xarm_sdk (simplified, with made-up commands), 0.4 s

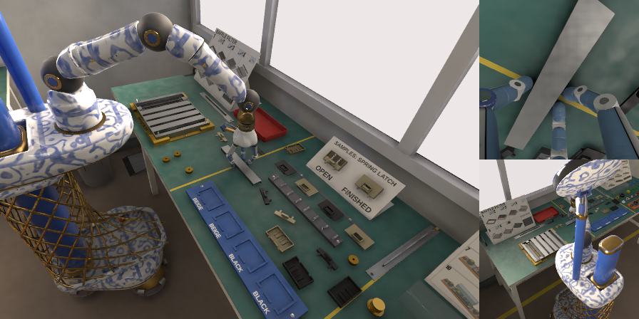R 536 -317 8, 1 -1 -100, 100 -1 1, 35, tips 0 -47 146, 13 8 146, -13 7 146. Base. Camera 80 -937 677, 44 62 -66, 84 -53 6
arm.set_servo_cartesian([535.8, -316.8, 8.2, 179.7, 0.4, 89.7])
arm.set_gripper_position(211)
arm.move_thumb(0.0, -47.2, 146.5)
arm.move_index(12.9, 7.6, 146.1)
arm.move_middle(-12.9, 6.9, 146.2)
base.move(0.0, 0.0, 0.0)

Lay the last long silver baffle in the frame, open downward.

arm.set_servo_cartesian([535.3, -317.0, 5.0, 179.7, 0.4, 89.6])
arm.set_gripper_position(73)
arm.move_thumb(0.0, -36.4, 148.1)
arm.move_index(7.7, 3.6, 146.0)
arm.move_middle(-7.1, 5.2, 146.0)
